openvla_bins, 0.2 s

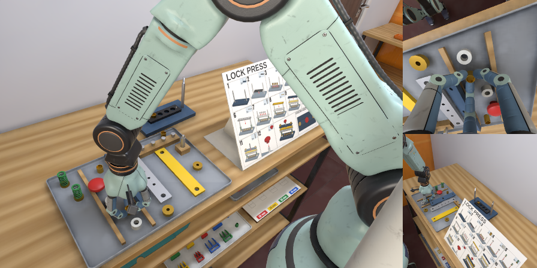R -179 183 675, -9 76 64, -98 -17 5, 14, tips 0 -14 147, 14 7 147, -13 8 147. Base. Camera 612, 9 -76 -64

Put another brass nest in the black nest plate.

128 128 128 128 128 128 0 128 128 128 127 128 128 128 128 128 128 128 128
